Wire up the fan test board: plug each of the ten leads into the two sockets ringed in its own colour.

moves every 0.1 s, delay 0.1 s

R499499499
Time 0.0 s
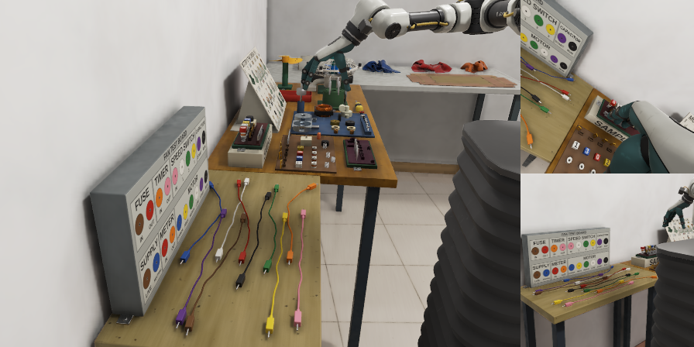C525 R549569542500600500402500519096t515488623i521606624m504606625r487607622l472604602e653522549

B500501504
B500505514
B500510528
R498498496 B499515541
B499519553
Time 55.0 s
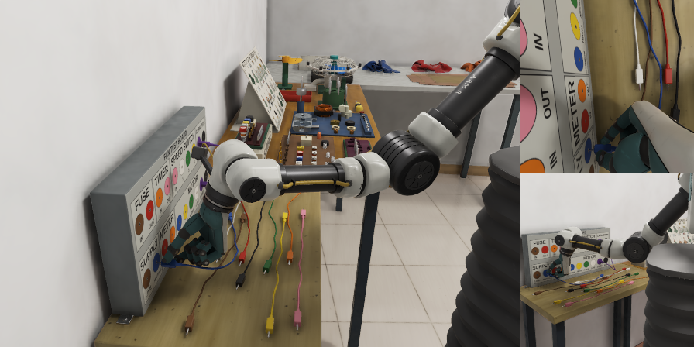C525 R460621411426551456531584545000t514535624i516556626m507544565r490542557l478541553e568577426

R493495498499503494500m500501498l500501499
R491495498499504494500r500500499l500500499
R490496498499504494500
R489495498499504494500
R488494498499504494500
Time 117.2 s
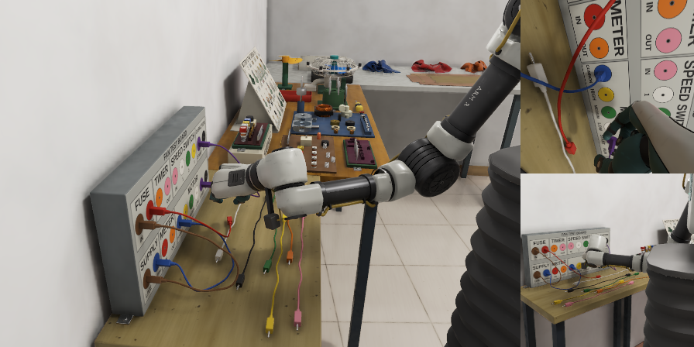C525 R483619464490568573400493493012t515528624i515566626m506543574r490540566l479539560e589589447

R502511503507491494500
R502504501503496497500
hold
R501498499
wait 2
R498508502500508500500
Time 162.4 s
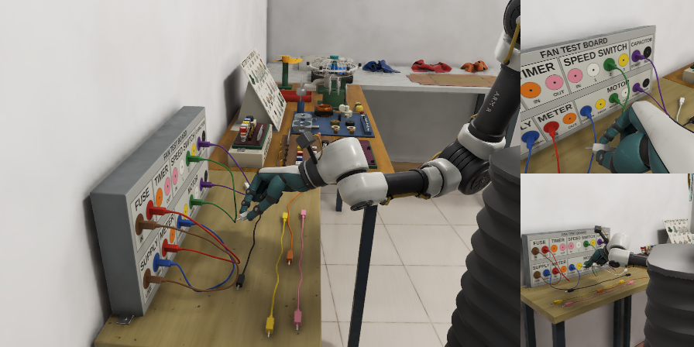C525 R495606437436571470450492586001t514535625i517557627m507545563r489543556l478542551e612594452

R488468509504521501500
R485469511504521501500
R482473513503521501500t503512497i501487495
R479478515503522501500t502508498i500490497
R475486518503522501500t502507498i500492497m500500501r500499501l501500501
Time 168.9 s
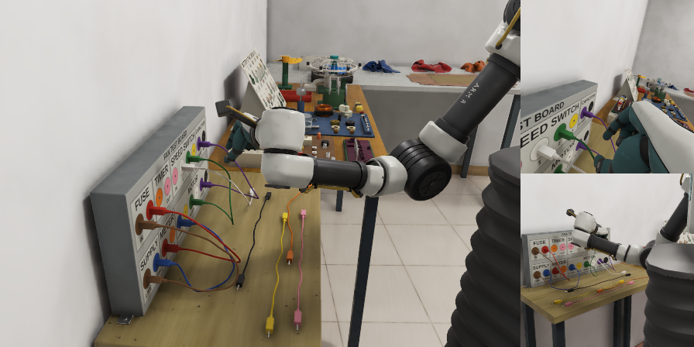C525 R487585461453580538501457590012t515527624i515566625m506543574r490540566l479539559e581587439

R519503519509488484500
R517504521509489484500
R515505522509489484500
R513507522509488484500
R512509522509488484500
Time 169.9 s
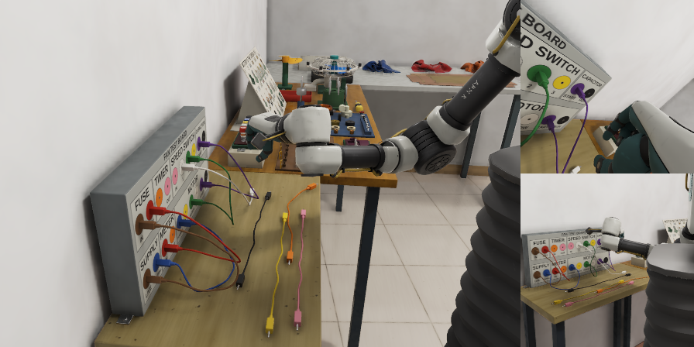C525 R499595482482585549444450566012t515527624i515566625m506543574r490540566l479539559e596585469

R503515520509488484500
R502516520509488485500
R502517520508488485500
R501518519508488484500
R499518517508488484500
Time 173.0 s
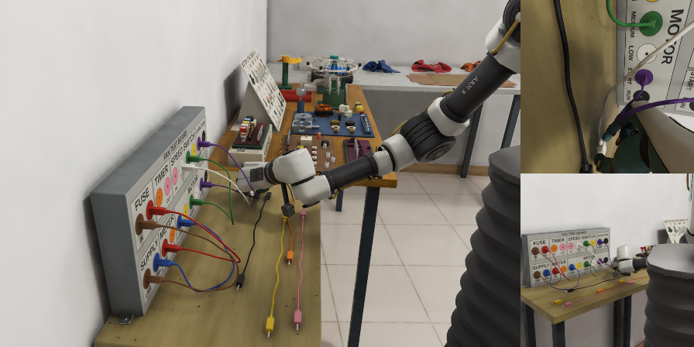C525 R496632505500564576400500500008t515530624i516562625m506543574r490540566l479539559e598582474

Ri500495500
Rt500503500i501495500
Rt500503500i501495500
Rt500501501i500499500
Rt500503499i500495498r500500499
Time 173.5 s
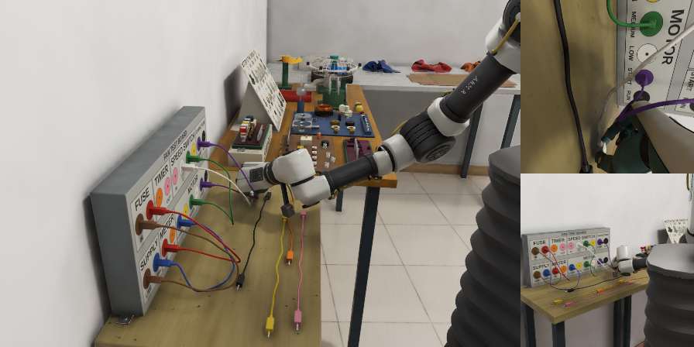C525 R496633505500564576400500500003t515532625i516557626m506544574r490540566l479539559e598582474

R501495501500499500500t500508498i501491497m500500497r500500497l500500498
R502487502501496500500t500506498i501493498
R506479501501491499500m500500497r500500497l501500497
R512475499502486498500m500500497r500500497
R520477494502482496500t501505499m500500497l500500498
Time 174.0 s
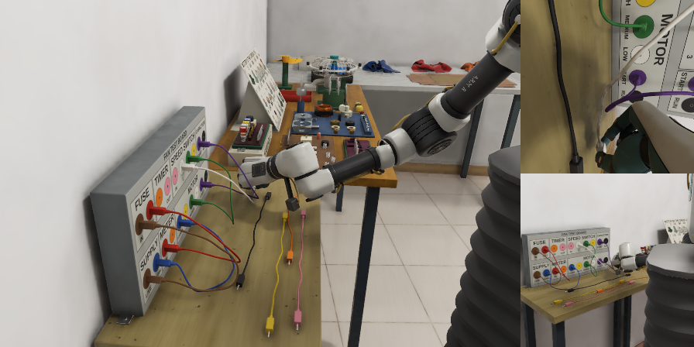C525 R498627505494564577400501491002t515533624i516556626m506544570r490540562l479539556e602578482

R525483489503480494500m500500497r500501498l500501498
R528488483502479493500t501506499i501493498m500500497
R529492478502479493500t500508498i501492498r500501498l500501498
R529494472501479492500t501509497i502491497m500500497r500501498l500501498
R527496467500479492500t501510497i502490496r500501497l500501498
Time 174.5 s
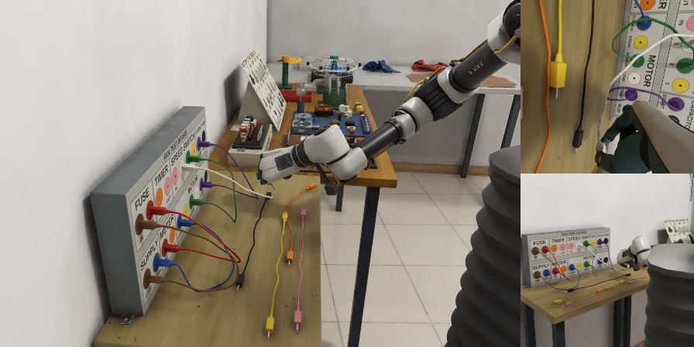C525 R510622497474563574410512458002t515533624i516555626m506544566r490541559l478541553e613561501

R523496463499479492500t501511497i502489496m500501498l500501498
R518495460498479492500t501512497m500501498r499501498
R511494459498479492500
R503494461498479493500
R494494467499479494500
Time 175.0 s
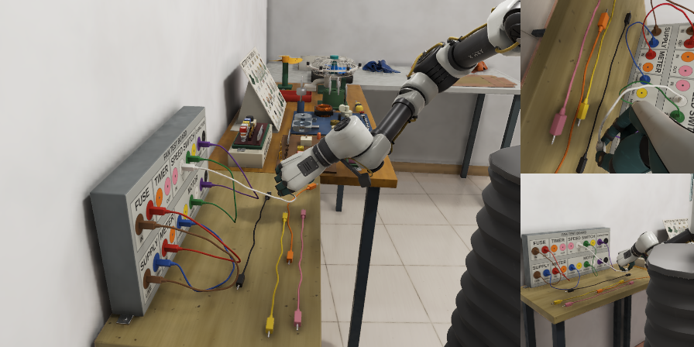C525 R517620479459568561431521430002t515534624i517556626m506545563r490542556l478542551e611548508

R485494474500479495500t501509497r500501499
R475494484501480497500t501506498i501492497
R466496492501481498500t501505499i501494498m500500501r500500501l501499501
R462498500500483499500t501507498i501493497
R462499504500484500500t501509497i501492497
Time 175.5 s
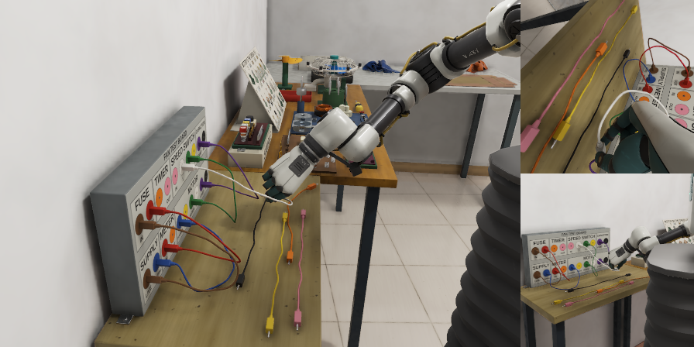C525 R504619472446570546458524413003t515533624i517556626m506545564r490543557l479541552e606551506

R464500508499486502500t501510497i501491497
R466501509499487503500t501510497i501490496m500500499r500500499l500501499
R468501511499488505500t501506499i501492498
R469500512499489506500t500505499i501494498
R469500513499490506500m500499502r500500501l500499501
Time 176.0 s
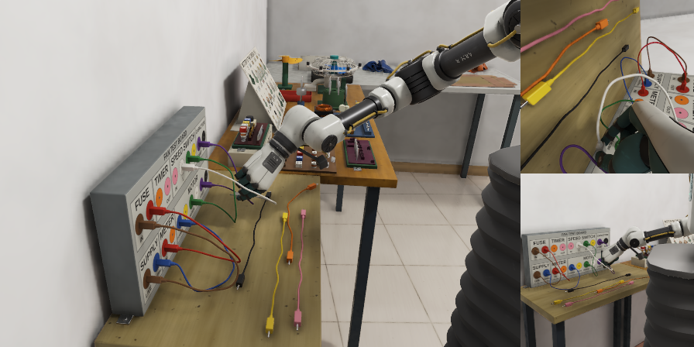C525 R488620476434568532475521405003t515533624i516556626m506545563r490542556l478542551e598556501

R468499511499491506500r500500502l501499502
R470499506499492505500m500499502
R475498501499492503500m500500502
R484498496499494502500
hold
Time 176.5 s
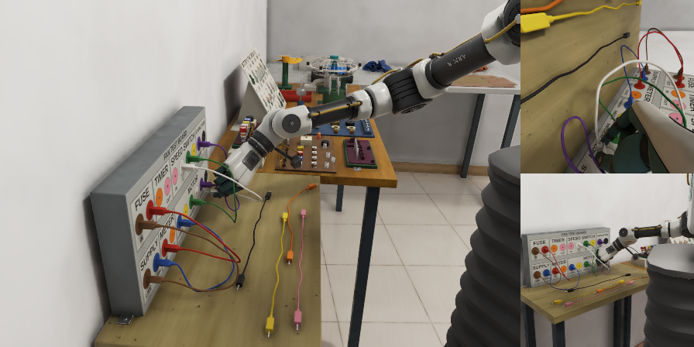C525 R474619479426563522486517403002t515533624i516556625m506544567r490542558l479541553e589561494

R499499498500499500500
hold
hold
hold
R497497497500501499500
R494497496500502498500
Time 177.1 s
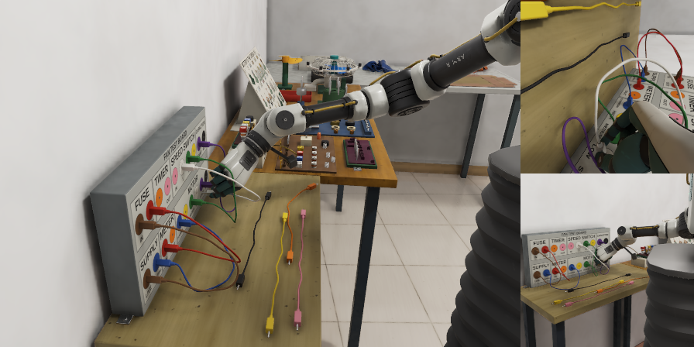C525 R474620479426564521487517402002t515533624i516556625m506544567r490542558l479541553e588562492

R492497496
R494499498
R495499500
R495498500
hold
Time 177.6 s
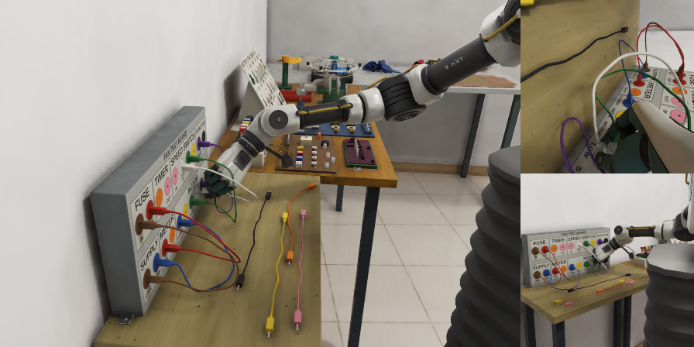C525 R470620479427565522486517403002t515533624i516556625m506544567r490542558l479541553e584564489

hold
Rt501507498i501493498r500499501
Rt500508498i501492498m500500499
Rt500506498i501494498
Ri501493498
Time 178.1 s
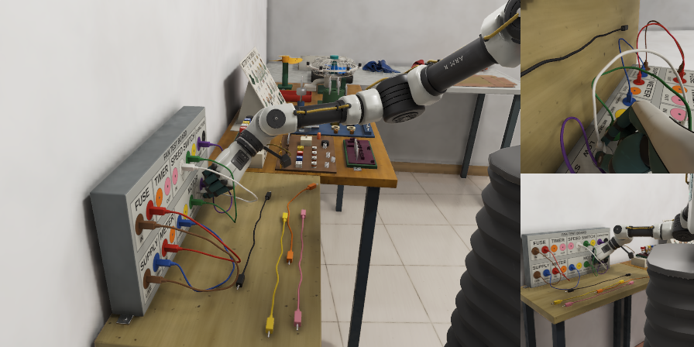C525 R470620479427565522485517403002t515533624i516556626m506544566r490541559l479541553e584564488

Rt501512497i502488496
R500498500500499500500t501514496i502486495m500500499r500501498l500500499
R499498501500498499500t502516495i503484494m500500498
R496498502500496499500t502519494i504481492r500501498l500501498
R493498503500494499500t502522492i504479490m500501498
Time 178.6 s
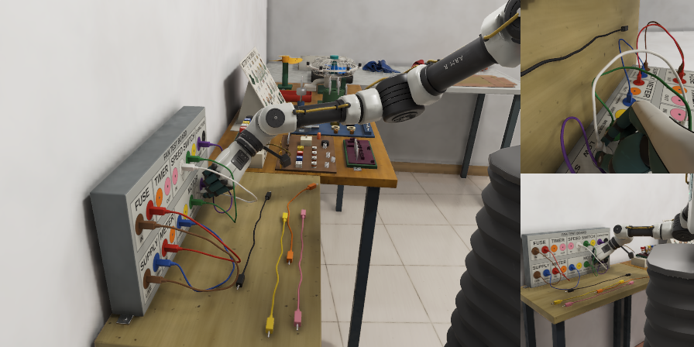C525 R470620479427566521487517402001t515533624i517555626m506544565r490542558l479541552e583563488

R491497503500493499500t502525491i505476489r499501499
R491497503500493499500t503528489i506474487
R491497503500494500500t503530487i506471485r500500499
R490497504500495500500r500500499
R488497504501496500500
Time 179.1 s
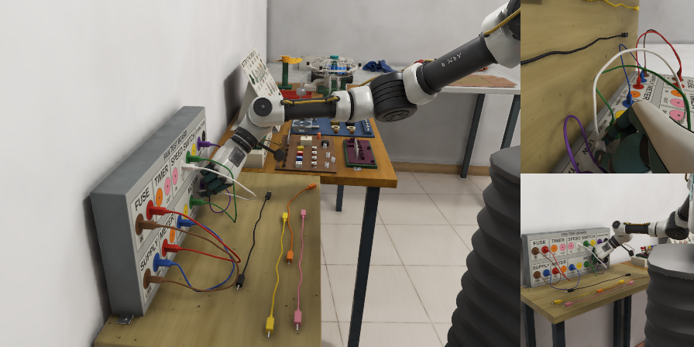C525 R468619480427567513498517401001t517535624i516555626m506545563r490543556l478542551e577562484

R487497504501496500500
R487498504501496500500
R490497504
hold
hold
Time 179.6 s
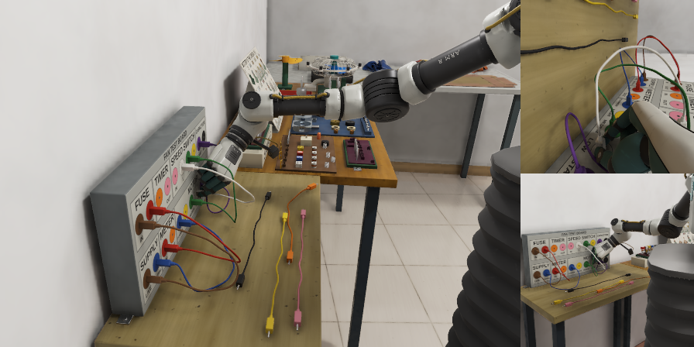C525 R466619480428569508505516401000t519538623i516557626m506545563r490543556l478542551e571561481

hold
hold
R498498499
R504499496
R505499496
R504498496500500501500
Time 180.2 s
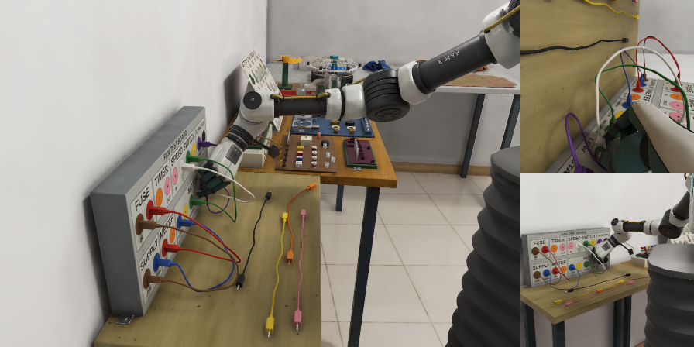C525 R467619480427568509504517402000t518537623i516557626m506545563r490543556l478542551e575561484

R503498497
hold
hold
Rt500525490i506471486r500500501
R501498498t499512496i503485494m500500502r500498503l500500502
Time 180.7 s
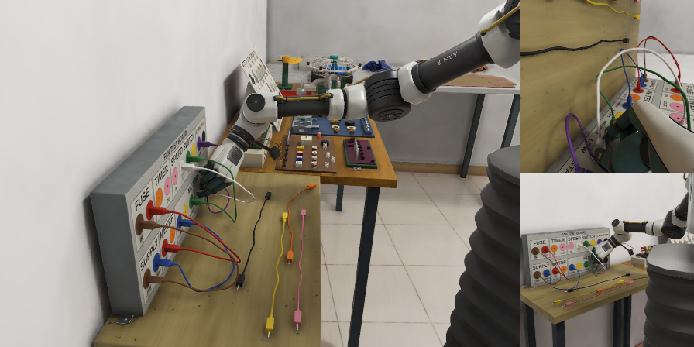C525 R467619480426567509504517402000t518536624i516557626m506545563r490543556l478542551e576561484

R502498498t497497500i500503499m500499506r500499505l501497505
R503497499t497492500i499510499m500499506r500499505l501497506
R508494501501502499500t497492500i499510499m500499504l501498505
R513489503502504498500t498493500m500500502r500500502l500500504
R523489502504507496500t499498500i499502500m500500502r500500502l500500502
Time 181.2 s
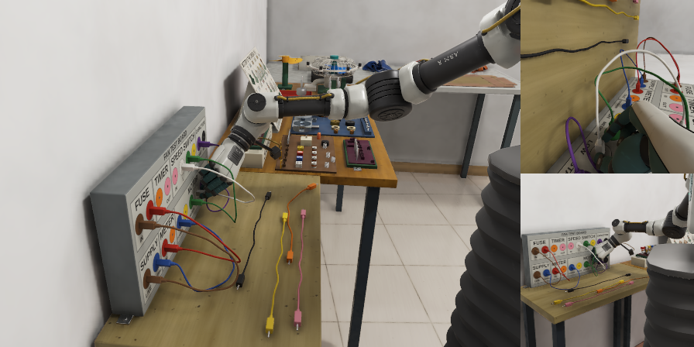C525 R468618480427568510503518402012t515528624i515566625m507544570r490541562l479539558e578560487

R531491498506509493500m500500502r500500502
R535495494506511491500t500501500i500499500m500500502r500500502
R534496492506513490500m500500502
R532497492506515492500r500499501
R531497492506516493500m499500502r500499501
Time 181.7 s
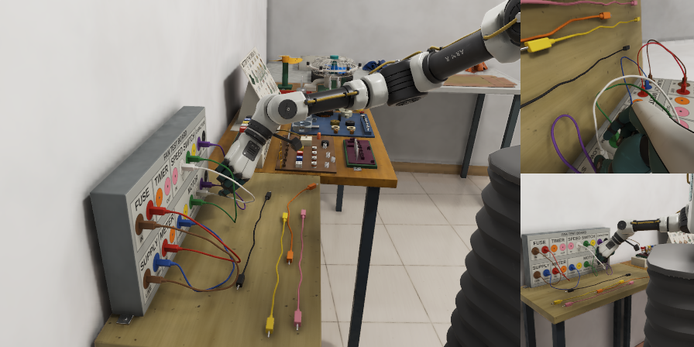C525 R482616479439574528489527404013t515527624i515566625m507544573r490541565l479539559e590555499

R531497494506517495500
R532496495505518496500m500500501
R533496496504519497500
R533496496504520498500
R532498498503521500500
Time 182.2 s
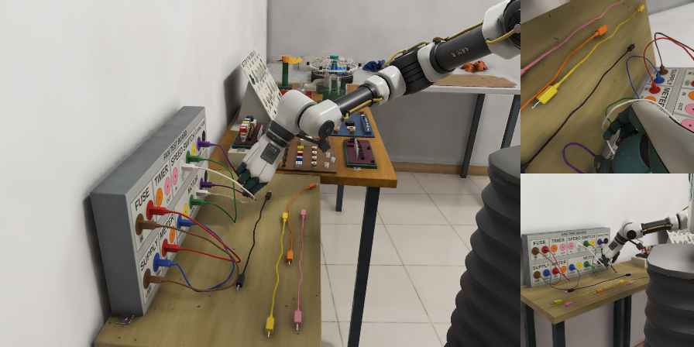C525 R498615477455575549466536413013t515527624i515566625m506544574r490540566l479539559e597548505

R530499501503521502500
R526500504503521504500
R521500505503521506500
R516499507502521508500
R512499508502521509500
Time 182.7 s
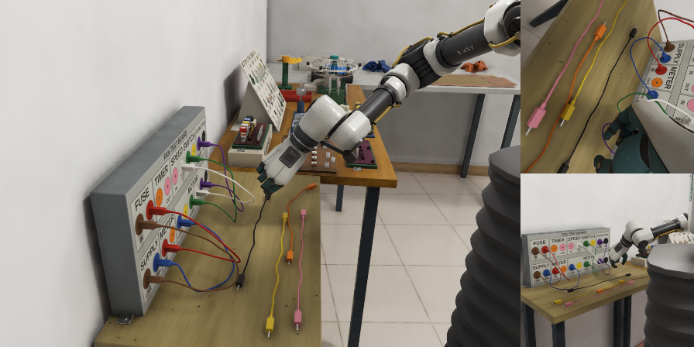C525 R511615479471571565438537431013t515527624i515566625m506544574r490540566l479539559e604551506

R508499510502520509500
R506500511502520508500
R503499513502520509500
R501500514501520509500
R498500515501520509500
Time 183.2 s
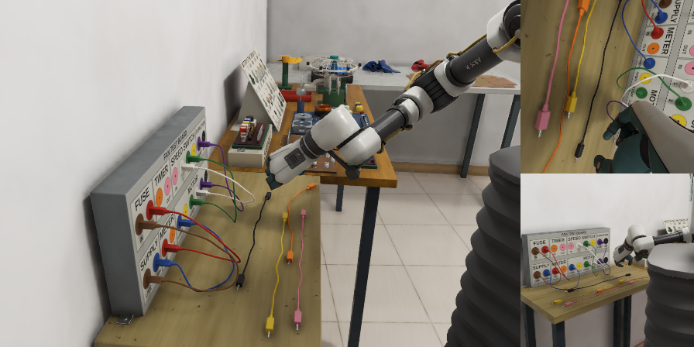C525 R515615485484566574414527457013t515527624i515566625m506544574r490540566l479539559e611564498

R495501515501520509500
R493501516502520509500
R490501515502519509500
R488501514501519509500
R487502512500520509500
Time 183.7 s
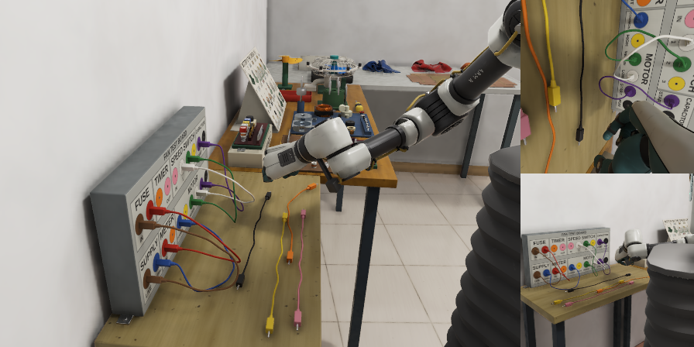C525 R512616493499563578402514487013t515527624i515566625m506544574r490540566l479539559e609575488

R486503509500520509500
R486506506500520508500
R489511504501520507500
R492514502500518505500
R496511500500512503500
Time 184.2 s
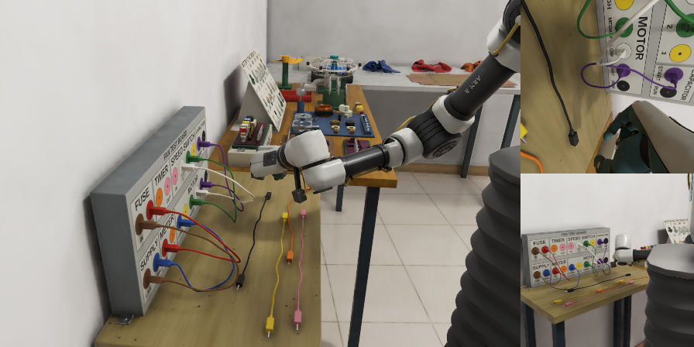C525 R507620497516564575402502520013t515527624i515566625m506544574r490540566l479539559e600584473

hold
hold
hold
hold
R501507502
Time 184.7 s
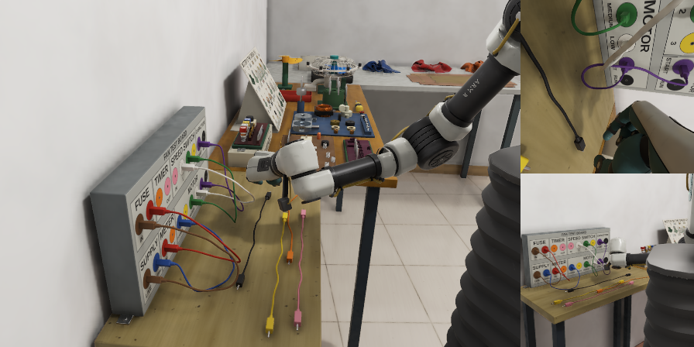C525 R506622497521565573404500527013t515527624i515566625m506544574r490540566l479539559e598585470

R502516505501499500500
R502521505
R502518503
R501514500
R501512499
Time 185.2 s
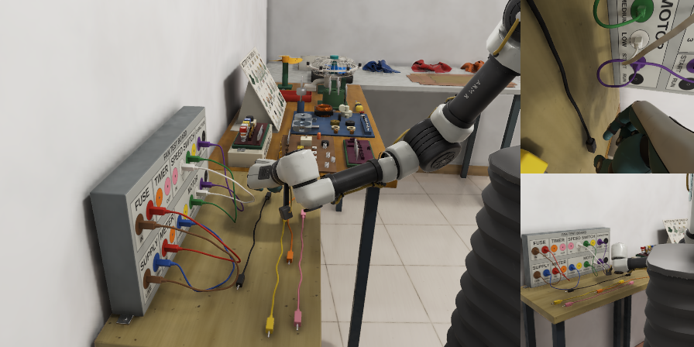C525 R507630499520564574403500526013t515527624i515566625m506544574r490540566l479539559e599586468

hold
hold
hold
Rt500504500i500496500
hold
Rt500504500i500496500
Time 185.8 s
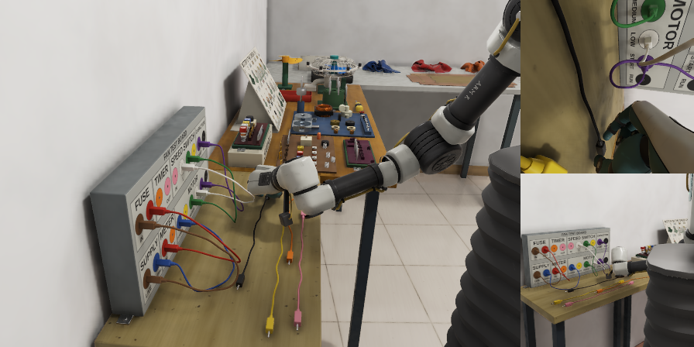C525 R507632499520564574403500526010t515529624i515564625m506544574r490540566l479539559e599586467

Rt500503500i500496500
Rt500503500i500496500
Rt500503500i500496500
Rt500503500i501496500
Rt500499500i500499500
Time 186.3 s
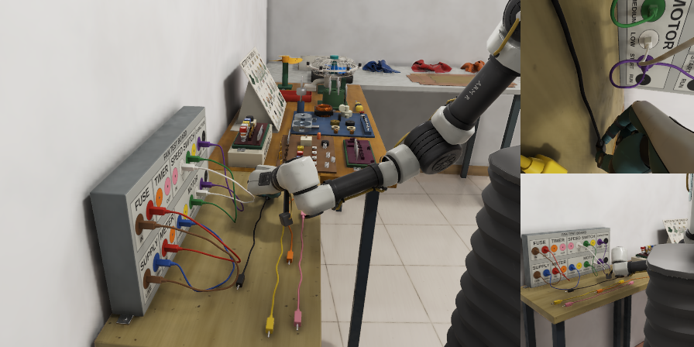C525 R507632499520564574403500526003t515534624i516559626m506544574r490540566l479539559e599586467

Rt501503499i501496499
R500495500500498500500t501508498i501492497m500500497r500500497l500501498
R501487500501495499500t501511497i502490496l501500497
R501481500502490497500m500500497r500500497l501501497
R502479499504485495500t501511497i502490497m500500497r500500497l501501498
